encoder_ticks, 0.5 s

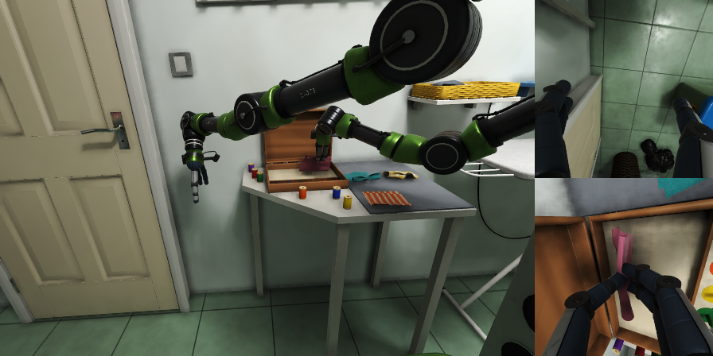R joints -43 43 62 -44 -60 -130, 692 206 859, 37 0 -93, -93 1 -37, 0, tips 0 -5 145, 12 5 147, -12 4 148. L joints 42 64 22 -28 -115 -47, 530 683 818, 0 0 -100, -100 0 0, 126, tips 0 75 145, 12 -74 147, -12 -74 147. Torso joints 494. Base. Camera -313 480 1200, 92 -5 -39, -7 -100 -4
1562,2542,2750,1544,1365,572,0,0,-5,145,12,5,147,-12,4,148,2522,2779,2293,1728,738,1514,126,0,75,145,12,-74,147,-12,-74,147,494,0,0,2048

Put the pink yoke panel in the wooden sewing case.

1523,2450,2832,1452,1386,642,0,0,25,125,12,-19,133,-12,-23,132,2522,2779,2293,1728,739,1514,126,0,75,145,12,-74,147,-12,-74,147,494,0,0,2048
